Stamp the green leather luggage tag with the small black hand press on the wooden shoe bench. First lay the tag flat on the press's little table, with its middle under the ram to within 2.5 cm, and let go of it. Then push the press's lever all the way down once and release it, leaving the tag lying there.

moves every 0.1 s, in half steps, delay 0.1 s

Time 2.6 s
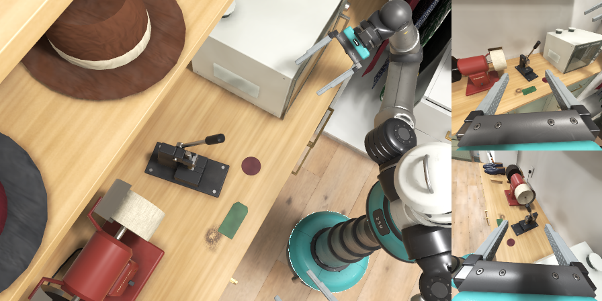C571 R554729376423549460445480581080e632759411 L541747256445530578580491559080e600791202

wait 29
R500498500 L500498500
R500490500e500490500 L500490500e500490500
R500478500e500478500 L500478500e500478500
R500464500e500464500 L500464500e500464500
R500452500e496454502 L500452500e498454498
R500446500e494450502 L500446500e496448496
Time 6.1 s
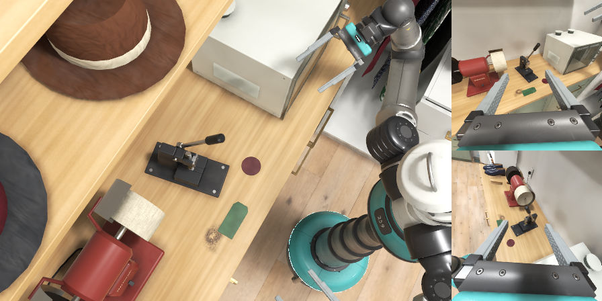C571 R554724376423549460445480581080e631754411 L541742256445530578580491559080e600786202

R500454500e498454500 L500454500e498454498
R500458500e500458500 L500460500e500460500
R500462500e502460500 L500462500e500462500
R500464500e502464500 L500462500e500464500
R500466500e500466500 L500464500e500464500
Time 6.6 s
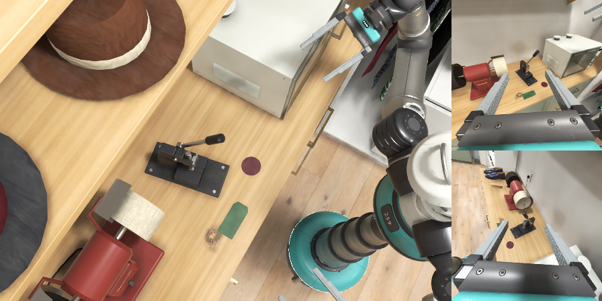C571 R554710376423549460445480581080e631739412 L541728256445530578580491559080e599771202

R500464500e500464500 L500464500e500464502
R500464500e502464500 L500466500e502464502
R500472500e506470498 L500472500e508470504
Re506484498 Le506484504
R500498500
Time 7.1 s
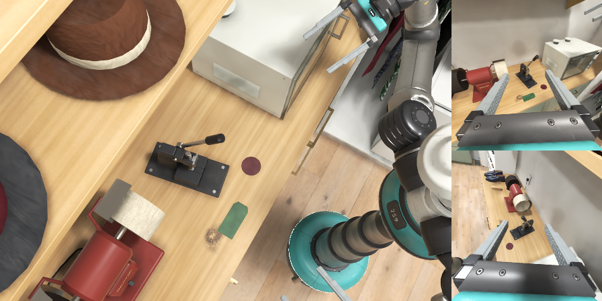C571 R554702376423549460445480581080e632731411 L541719256445530578580491559080e600763202

L500500500
hold
R500498500
R500500498
R484518495502498496500
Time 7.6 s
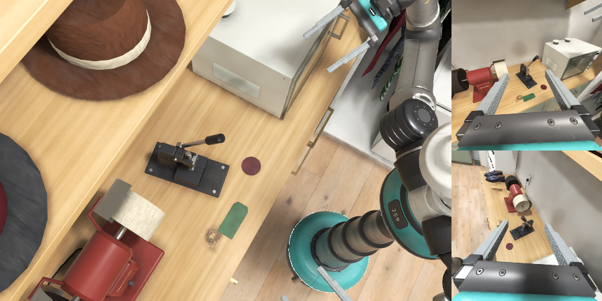C571 R554702376423549460445480581080e632731411 L541719256445530578580491559080e600763202

R461542488504494492500
R445564479505492490500
R438580471507490488500
R442588463507488486500
R446594457507488486500
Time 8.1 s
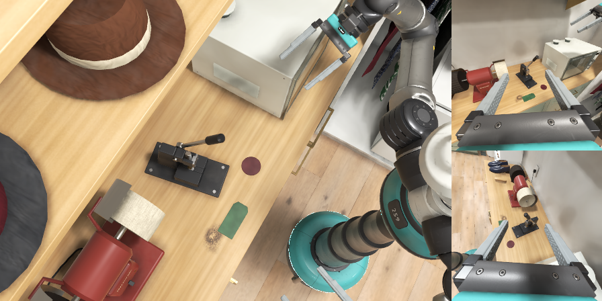C571 R541717371431558457438482576080e629730412 L541719256445530578580491559080e600763202

R450598455507490486500
R455600450507490486500e462488510
R463602448507490486500e456490510
R467604448507490486500
R473604447507490486500
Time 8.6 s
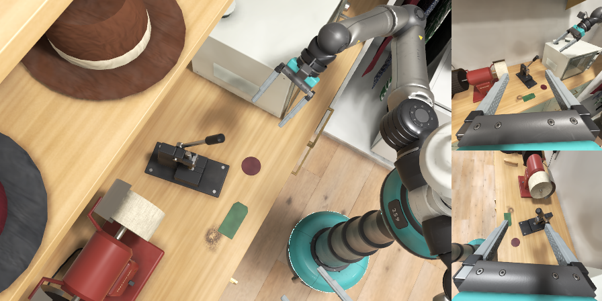C571 R528748356446571455427487567080e616725415 L541719256445530578580491560080e600763202

R477604447507488486500
R481606447507488486500
R485606449507490488500
R491608448507490486500
R493608450507490486500
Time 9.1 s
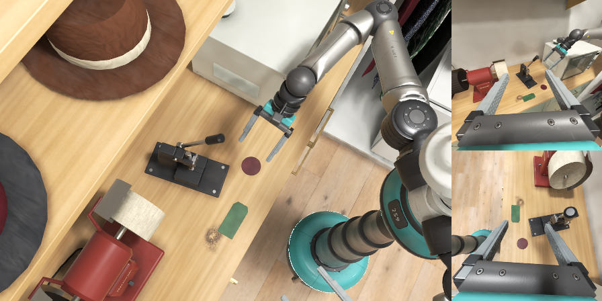C571 R523774343460580455420493559080e600722415 L541719256445530578580491560080e600763202

R497610452507490486500
R500610454507490486500
R496610456505492490500
R488606457504494494500e422532458
R482606457e425534452
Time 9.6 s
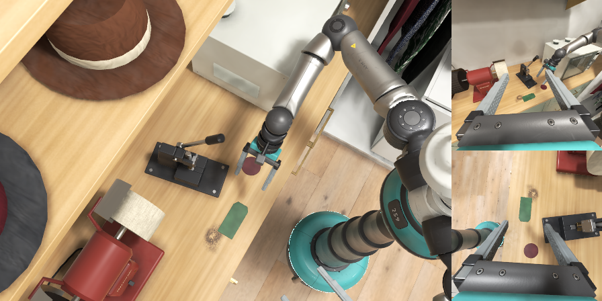C571 R521808328475587457414500551080e572730405 L541719256445530578580491560080e600763202

R478602459
R484596465
R487586473
R489570479
R493554484
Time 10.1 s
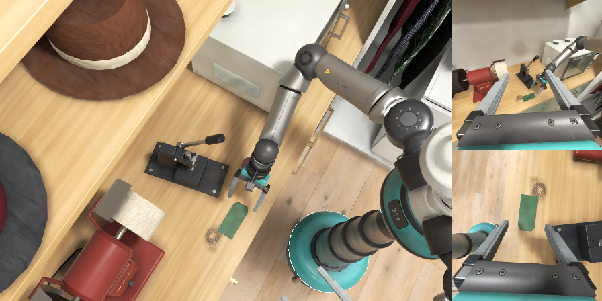C571 R516833319475587457414500551080e559742393 L541719256445530578580491560080e600763202

R496532492
hold
hold
R500500500
hold
R498506500
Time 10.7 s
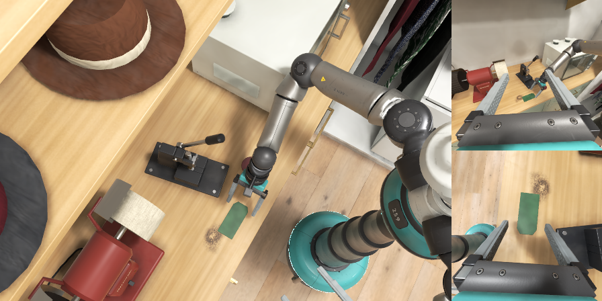C571 R516838318475587457414500551080e558745391 L541719256445530578580491559080e600763202

R494522496500502500500
R494536492500504500500e489518481
R494538494
R496534496
R498526498
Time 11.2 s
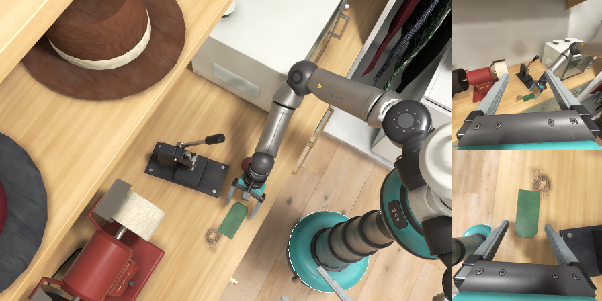C571 R514846317474587457415500553080e556749386 L541719256445530578580491559080e600763202

R500518500
hold
hold
hold
R500500500500500500460
R500500500500500500460
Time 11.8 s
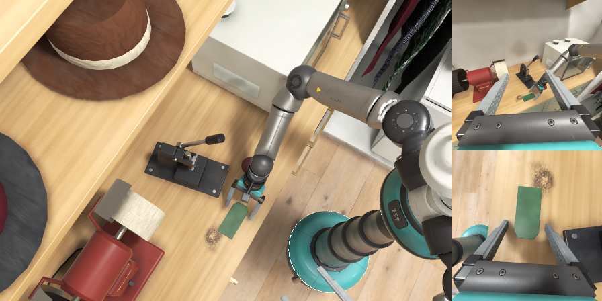C571 R514848317474587457415500553080e556751385 L541719256445530578580491559080e600763202

R500500500500500500460
R500500500500500500460
R500500500500500500460
R500500500500500500490
R500500500500500500490
R500500500500500500490
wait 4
R498486502500510500500
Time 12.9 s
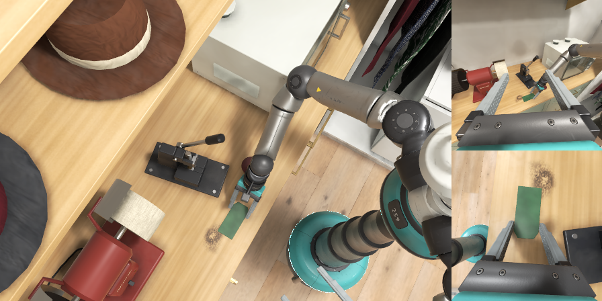C571 R515848317474587457415500553055e556751385 L541719256445530578580491559080e600763202

R496470502500522500500
R496464504500532500500
R494468508500540500500
R491470511500546500500
R489468515500548500500
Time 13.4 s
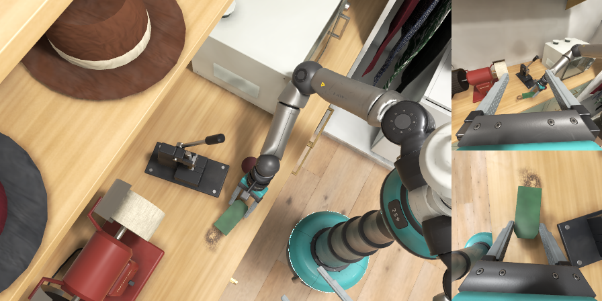C571 R514841318465587465429500570055e561752389 L541719256445530578580491559080e600763202

R489470521500548502500e506502504
R487474527500550502500
R486480531500550500500
R486486533500550498500
R486490533500548500500
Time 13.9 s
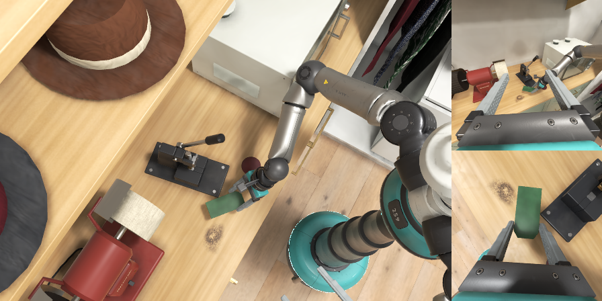C571 R510834326452587486473500596055e563754390 L541719256445530578580491559080e600763202

R486492535500548500500
R486496537500548500500
R488500537500546500500
R490500531500540500500
R490500529502536500500
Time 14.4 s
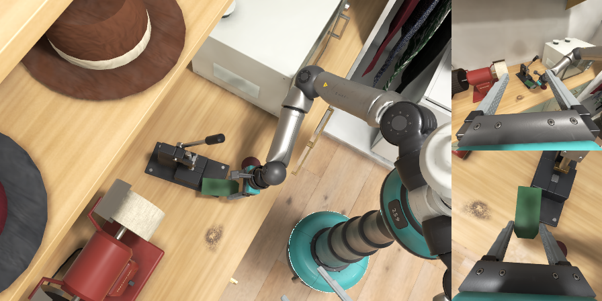C571 R507832334451587506513500599055e563757388 L541719256445530578580491559080e600763202

R488500531502524500500
R488500531500512502500
R493500520500506502500
R498500506500502500500
hold
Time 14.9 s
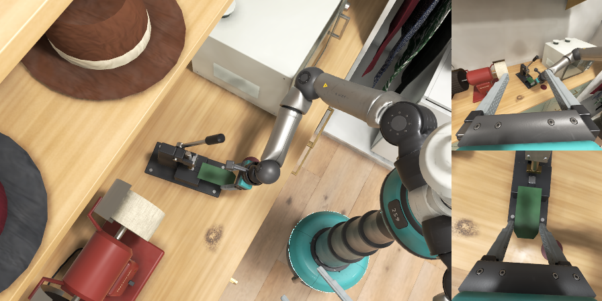C571 R504832342452586516533500594055e563757388 L541719256445530578580491559080e600763202

hold
R480502507e492492498
R461504516
R447506519
R445506521
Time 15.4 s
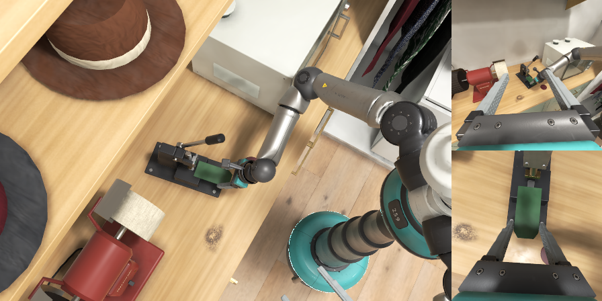C571 R499833344453587517533500594055e561756387 L541719256445530578580491559080e600763202

R451504519
R461506516
R473510511
R482510507
R492506502
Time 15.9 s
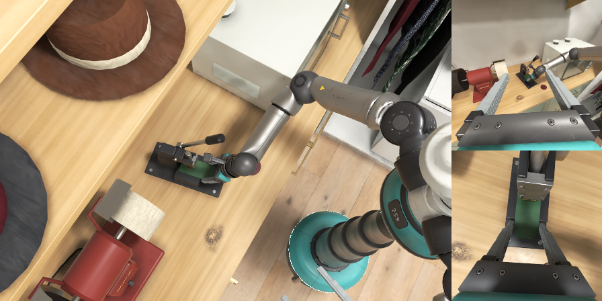C571 R488835348453587516533500594055e559757384 L541719256445530578580491559080e600763202

hold
hold
R500500500500500500513
hold
hold
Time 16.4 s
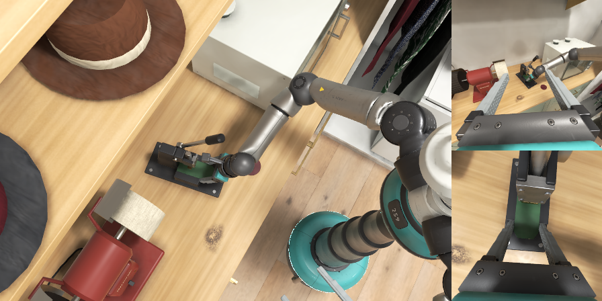C571 R487836348453587516533500594059e558757383 L541719256445530578580491559080e600763202

hold
R506496500
R528478495
R551458487
R567436482500502502500
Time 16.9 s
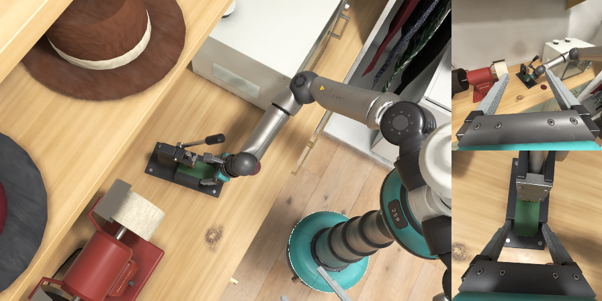C571 R491832348453587516533500594068e560755387 L540719256445530578580491559080e600763202

R573420482
R567406486
R558394491502500502500e505454528
R540384498
R524378505502502500500
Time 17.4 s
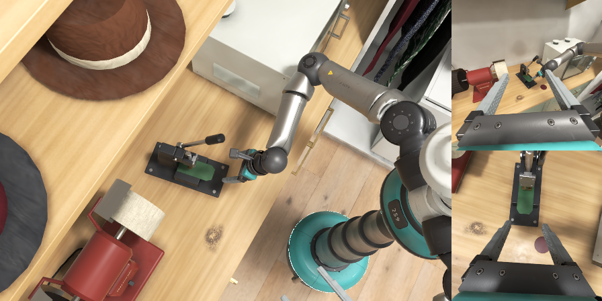C571 R509807344450585517533500594068e564744396 L541719256445530578580491559080e600763202

R513376511502502500500
R501376514
R479382519500500502500
R455392526500502502500
R437422529502502502500
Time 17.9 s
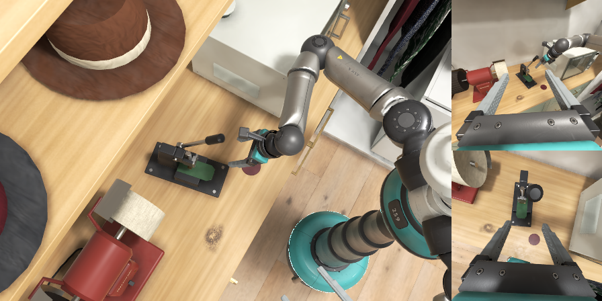C571 R508774348449584518534501594068e563733399 L541719256445530578580491559080e600763202

R427448530
R433470526
R447484521
R469494512
hold
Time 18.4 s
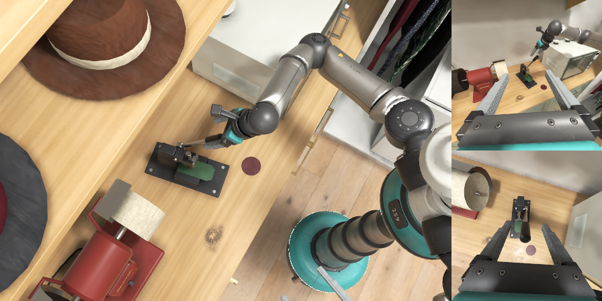C571 R492763355450584519535500594068e560731396 L541719256445530578580491559080e600763202

hold
hold
R500500500500500502460
R500500500500500500460
R500500500500500500460
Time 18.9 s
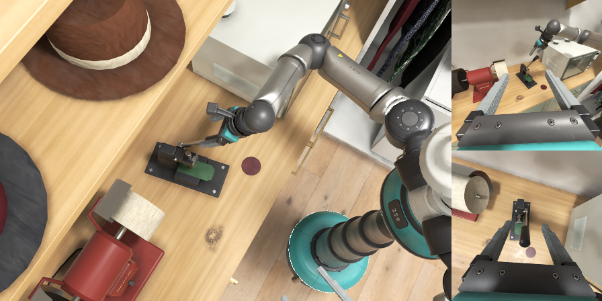C571 R491763355449584519534500594063e560731396 L541719256445530578580491559080e600763202

R500500500500500500460
R500500500500500500460
R500500500500500500464
hold
hold
